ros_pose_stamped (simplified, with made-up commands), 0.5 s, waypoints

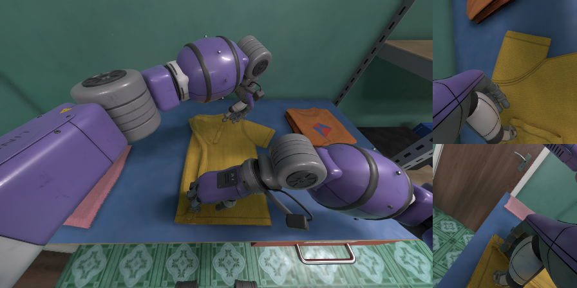R 314 18 819, 0 21 -98, 0 98 21, 33, tips 15 23 124, 21 71 125, 4 71 125, -13 72 122. L 613 -50 844, 0 57 -82, -53 70 48, 32, tips 15 -23 124, 21 -70 125, 4 -70 125, -13 -71 121. Base. Head 0 49. Camera 197 0 1180, 66 0 -75, 0 -100 0
right_pose: {position: {x: 0.3139, y: 0.0178, z: 0.8192}, orientation: {x: -0.001, y: 0.994, z: 0.106, w: 0.001}}
right_gripper: {position: 0.0330}
right_thumb: {thumb_x: 0.0150, thumb_y: 0.0228, thumb_z: 0.1241}
right_index: {index_x: 0.0210, index_y: 0.0710, index_z: 0.1251}
right_middle: {middle_x: 0.0042, middle_y: 0.0706, middle_z: 0.1251}
right_ring: {ring_x: -0.0125, ring_y: 0.0716, ring_z: 0.1217}
left_pose: {position: {x: 0.6128, y: -0.0502, z: 0.8443}, orientation: {x: -0.265, y: 0.917, z: 0.287, w: 0.084}}
left_gripper: {position: 0.0320}
left_thumb: {thumb_x: 0.0146, thumb_y: -0.0234, thumb_z: 0.1243}
left_index: {index_x: 0.0210, index_y: -0.0705, index_z: 0.1254}
left_middle: {middle_x: 0.0039, middle_y: -0.0702, middle_z: 0.1252}
left_ring: {ring_x: -0.0125, ring_y: -0.0711, ring_z: 0.1214}
base: {forward: 0.0000, left: 0.0000, turn_left: 0.000}
head: {pan: -0.002, tilt: 0.849}

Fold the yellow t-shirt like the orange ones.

right_pose: {position: {x: 0.3196, y: 0.0126, z: 0.8348}, orientation: {x: -0.002, y: 0.997, z: 0.072, w: 0.001}}
right_gripper: {position: 0.0382}
right_thumb: {thumb_x: 0.0150, thumb_y: 0.0200, thumb_z: 0.1241}
right_index: {index_x: 0.0209, index_y: 0.0729, index_z: 0.1251}
right_middle: {middle_x: 0.0042, middle_y: 0.0732, middle_z: 0.1251}
right_ring: {ring_x: -0.0125, ring_y: 0.0736, ring_z: 0.1216}
left_pose: {position: {x: 0.6084, y: -0.0528, z: 0.8579}, orientation: {x: -0.268, y: 0.928, z: 0.249, w: 0.073}}
left_gripper: {position: 0.0402}
left_thumb: {thumb_x: 0.0147, thumb_y: -0.0192, thumb_z: 0.1243}
left_index: {index_x: 0.0210, index_y: -0.0745, index_z: 0.1254}
left_middle: {middle_x: 0.0039, middle_y: -0.0744, middle_z: 0.1252}
left_ring: {ring_x: -0.0125, ring_y: -0.0752, ring_z: 0.1214}
base: {forward: 0.0000, left: 0.0001, turn_left: 0.000}
